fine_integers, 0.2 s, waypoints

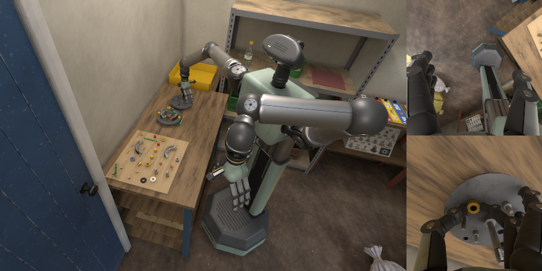R 79 -812 53, 0 5 -100, 0 100 5, 16, tips 0 -19 144, 23 78 145, 0 15 146, -23 79 144. L 493 265 497, 0 0 -100, 0 -100 0, 126, tips 0 76 145, 23 -74 147, 0 -74 147, -23 -74 147. Base. Camera 821 558 1135, -41 -59 -70, -86 51 8
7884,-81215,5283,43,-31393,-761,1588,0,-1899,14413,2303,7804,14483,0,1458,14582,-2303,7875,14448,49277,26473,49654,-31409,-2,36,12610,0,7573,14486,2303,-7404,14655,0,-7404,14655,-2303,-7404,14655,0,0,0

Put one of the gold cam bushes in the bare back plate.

7737,-81290,5251,37,-31396,-757,103,0,-1049,14091,2303,7856,14467,0,167,14050,-2303,7862,14451,49284,26455,49654,-31418,-2,21,12610,0,7573,14486,2303,-7404,14655,0,-7404,14655,-2303,-7404,14655,2,-4,3
